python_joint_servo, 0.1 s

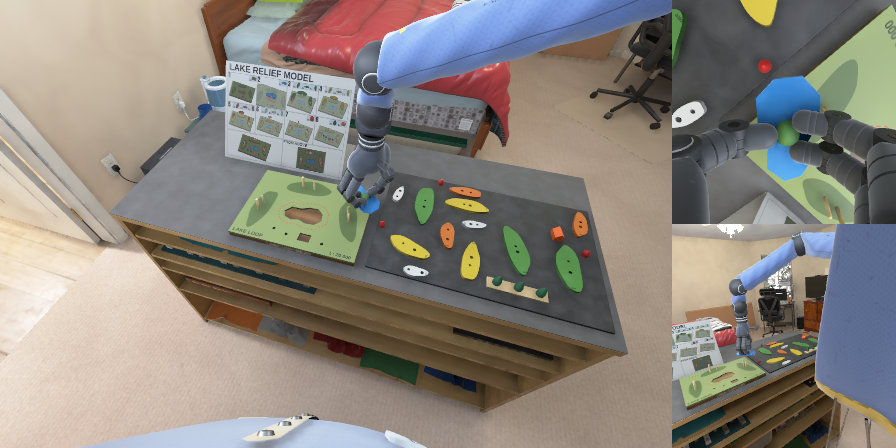R joints 106 11 -121 99 -60 11 47, 731 52 89, -1 0 -100, -65 76 0, 11, tips 0 -17 158, 15 16 160, -15 16 160. Torso joints 769. Base. Camera 133 12 718, 61 13 -78, 20 -98 0
arm.servo_j([1.853, 0.189, -2.117, 1.736, -1.045, 0.197, 0.814])
arm.gripper.move(0.011)
arm.move_thumb(0.000, -0.017, 0.158)
arm.move_index(0.015, 0.016, 0.160)
arm.move_middle(-0.015, 0.016, 0.160)
torso.move(0.769)
base.move(0.000, 0.000, 0.000)

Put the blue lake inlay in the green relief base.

arm.servo_j([1.862, 0.123, -2.121, 1.716, -1.025, 0.212, 0.700])
arm.gripper.move(0.000)
arm.move_thumb(0.000, -0.014, 0.157)
arm.move_index(0.015, 0.013, 0.159)
arm.move_middle(-0.015, 0.012, 0.157)
